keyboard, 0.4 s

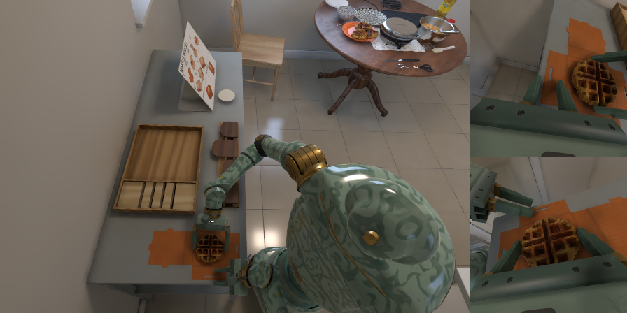R -54 1029 257, -5 60 -80, -100 0 7, 110. L -22 1032 149, -77 64 6, 2 -8 100, 32. Base. Camera 1049, 3 84 55, 100 -4 0

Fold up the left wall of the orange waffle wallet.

R> d1 f7 L> d1 f2
